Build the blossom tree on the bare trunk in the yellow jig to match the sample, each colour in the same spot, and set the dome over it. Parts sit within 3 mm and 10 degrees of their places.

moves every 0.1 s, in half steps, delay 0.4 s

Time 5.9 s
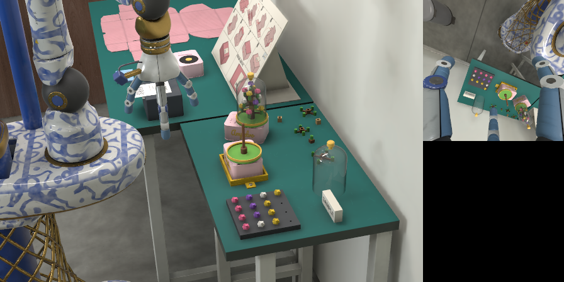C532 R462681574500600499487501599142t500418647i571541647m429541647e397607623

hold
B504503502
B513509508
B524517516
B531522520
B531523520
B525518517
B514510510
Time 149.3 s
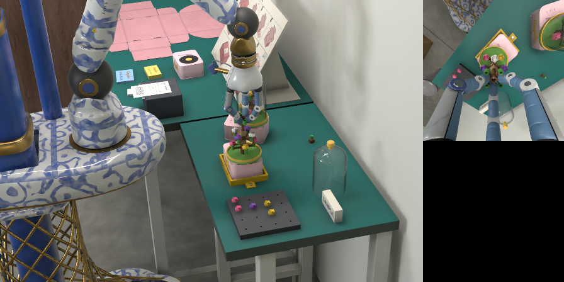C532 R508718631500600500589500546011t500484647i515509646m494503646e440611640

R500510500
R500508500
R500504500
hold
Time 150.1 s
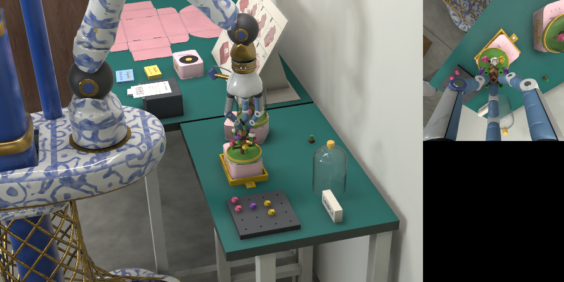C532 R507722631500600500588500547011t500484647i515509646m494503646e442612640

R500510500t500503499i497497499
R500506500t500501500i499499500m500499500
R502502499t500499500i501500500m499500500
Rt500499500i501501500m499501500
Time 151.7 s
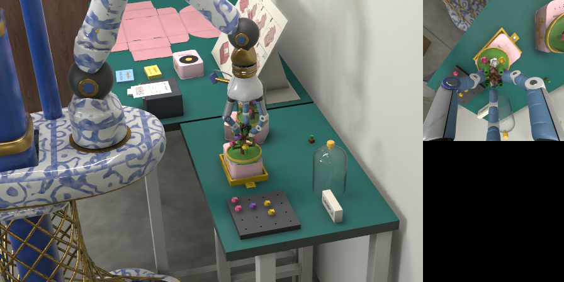C532 R508725631500600500588500547034t500475647i522513646m479512647e444612640

hold
hold
hold
R500482500500498500500t500505500i496498500m505497499
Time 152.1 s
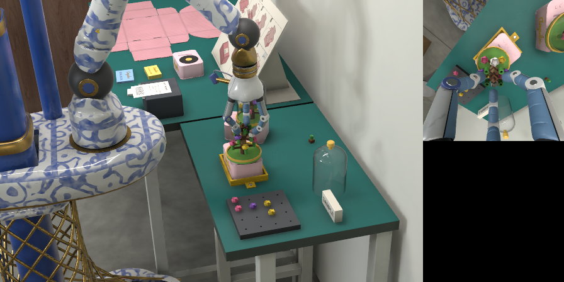C532 R508725631500600500588500547034t500475646i522513646m479512647e444612640

R498466496
R495462485500498500500t500505500m504498500
R492470468500496500500t500501500i499499500m502499500
R488494450500494500500t500503499i496498499m504498499
R483518435500492500500t500501500i499500500m501499500
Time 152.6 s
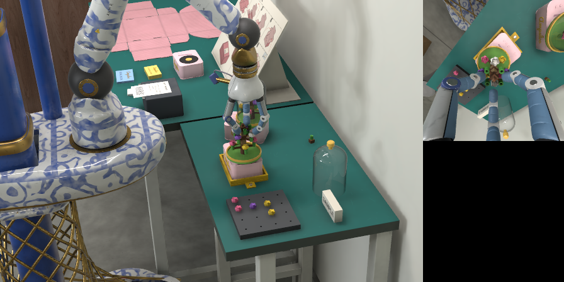C532 R508724631500600500588500547033t500476647i522512646m479512647e444612640

R480544425500490500500t500503499i496498499m504498498
R481562423498490501500t500499501i500500501m498501501
R480574423498490501500
R480574425500490500500
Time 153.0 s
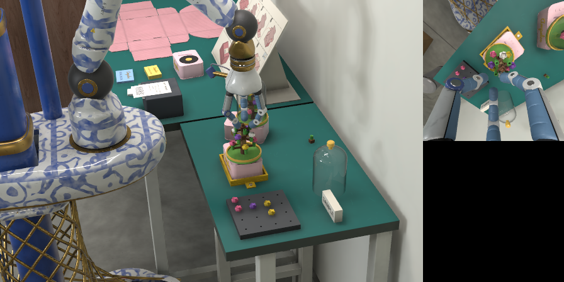C532 R506718625500600500587499550024t500480646i518511646m483510646e440611638

R481570432500492500500
R485562445497492499500
R490548465
R494532483
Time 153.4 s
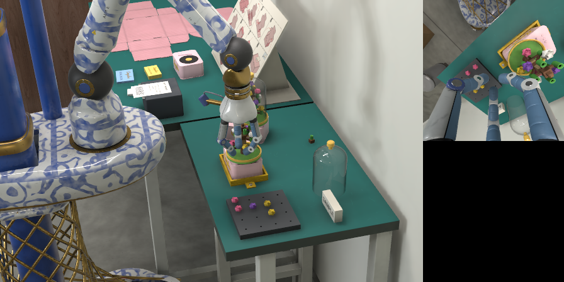C532 R501732607500600501582500557022t500481647i517510647m484510647e449615630

R499518494
R499508498
hold
hold
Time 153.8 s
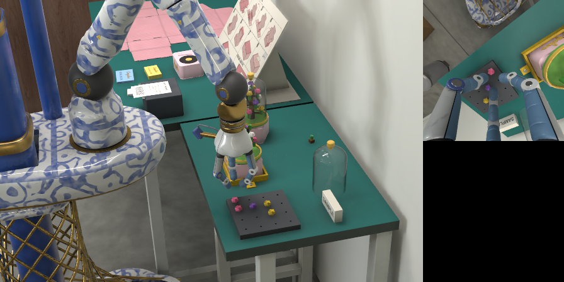C532 R499744598500600500580500560023t500481647i517510647m483510647e454619625

hold
R502514499
R502528499
R502534499
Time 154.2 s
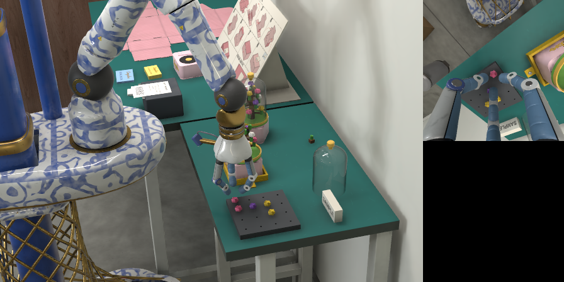C532 R498746597500600500580500560023t500481647i517510647m483510647e456620624

R500530500
R498522501e515512499
R498514501
hold
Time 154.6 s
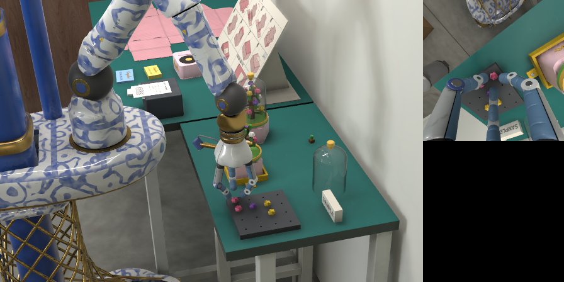C532 R499750596500600500580500560023t500481647i517510647m483510647e458621623

hold
Rt500504500i497498500m503498500
Rt500506500i495497500m505497500
hold
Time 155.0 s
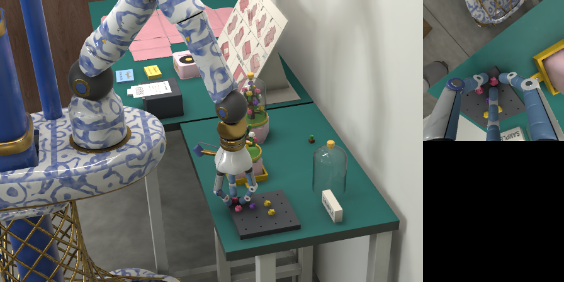C532 R498754597500600500580500560023t500481647i517510647m483510647e461624622

Rt500506500i495497500m505497500
Ri499499500
Rt500504498i495497497m505497497
Rm505497496
hold
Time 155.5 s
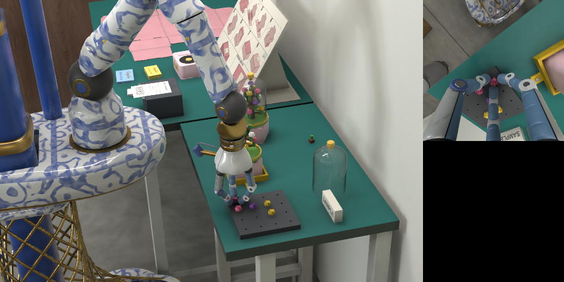C532 R498754597500600500580500560015t500485647i514508647m486508647e461624622

hold
Rm504498498
hold
R500496500
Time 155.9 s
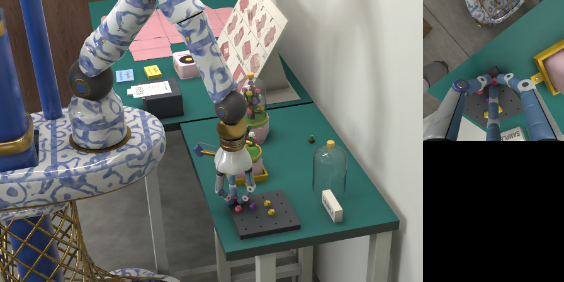C532 R498754597500600500580500560012t500487647i513508647m487507647e461624622

R501480502
R501460506
R504442522
R507432543
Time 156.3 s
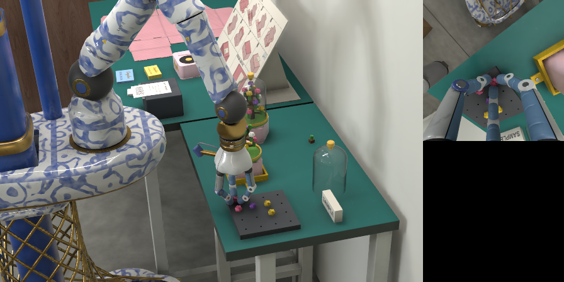C532 R498754597500600500580500560012t500487647i513508647m487507646e461624622

R509422562
R509418571
R510418577
R511420581
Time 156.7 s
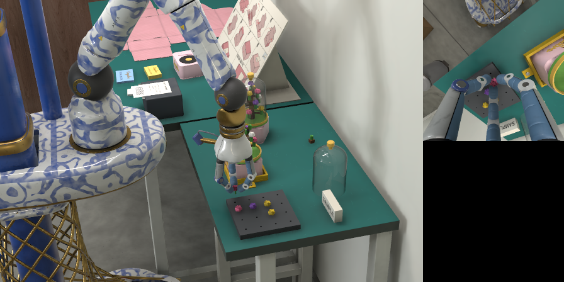C532 R499745600500600500580500560012t500487647i513508647m487507646e456620625

R512424583
R510432583503498501500
R511452575
R509474566
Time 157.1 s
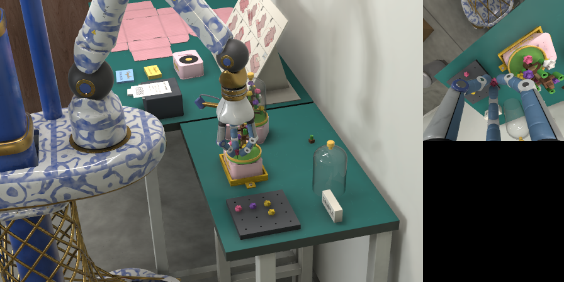C532 R502726617501600499580500560012t500487647i513508647m487507646e442611636

R507496548501500502500
R506510531
R503512516
hold
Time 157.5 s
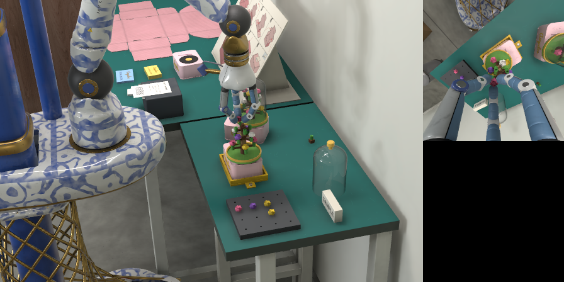C532 R504716631500600500580500561012t500487647i513508647m487507646e436609639

R501502502
hold
R500500500
hold
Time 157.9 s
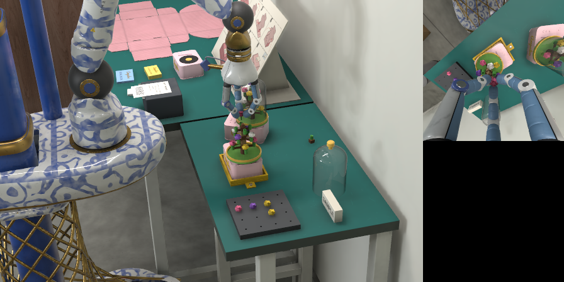C532 R505717637500600500580500561012t500487647i513508647m487507646e437610641

hold
R500504500
R500510500
R499512498
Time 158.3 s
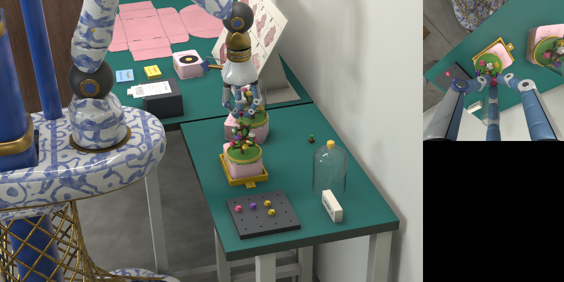C532 R505717637500600500580500561012t500487647i513508647m487507646e437610641

R499512498
R500510500
R500510500
R500510500i497498498m503499499
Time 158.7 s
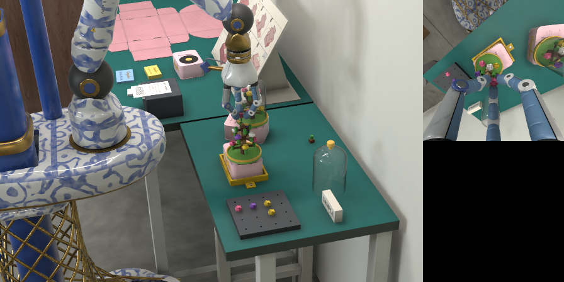C532 R505719637500600500580500561012t500487647i513508647m487507646e438610641

R500508500t500501500i499499500m501500500
Rt500499500i501500500m499500500
Rt500498500i501501500m499500500
Rt500498500i502501500m498501500
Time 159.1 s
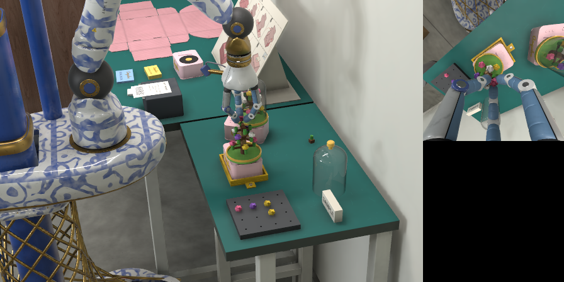C532 R505721637500600500580500561012t500487647i513508647m487507646e439611641

Rt500497500i502501500m498501500
Rt500496500i503502500m497502500
Ri502501500
hold
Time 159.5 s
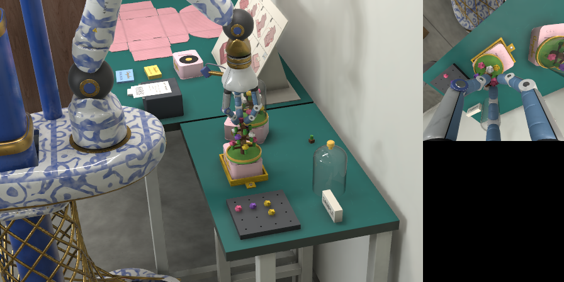C532 R505722637500600500580500561015t500485647i514508647m486508647e440611641

hold
hold
hold
R500484496500502500500
R499472489500506500500
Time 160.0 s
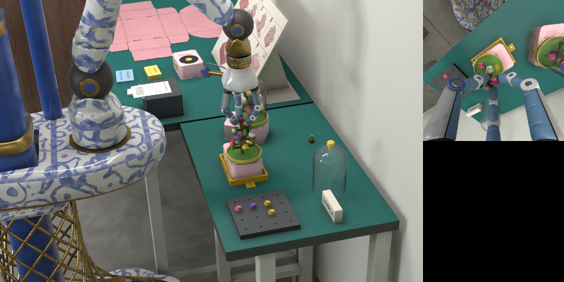C532 R505722637500600500580500561023t500481647i517510647m483510647e439611641

R497474475500512500500
R497486460500518500500
R496504440500526500500
R496520425500534500500
R495538418500538500500
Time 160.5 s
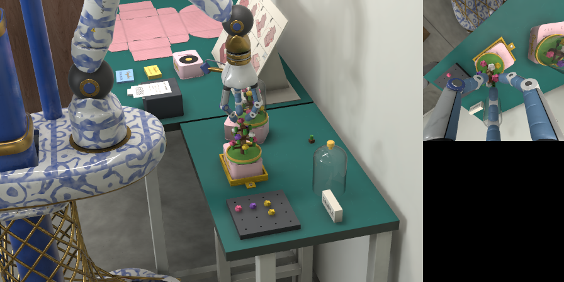C532 R504718635500600500581500558023t500481647i517510647m483510647e438610641

R495548418498538501500
R494554417498538501500
R494556417500538500500
R494556417499538498500
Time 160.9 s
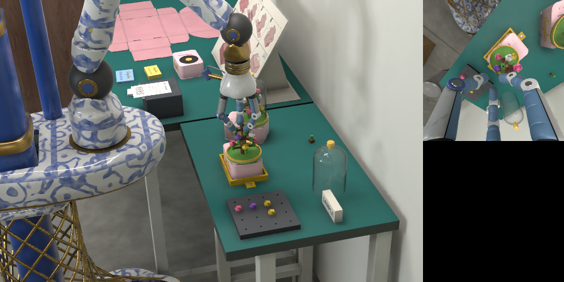C532 R503720622500600501592500540023t500481647i517510647m483510647e438610638

R495556418497538499500
R493554424497536499500
R495550434498530501500
R497540457499520498500
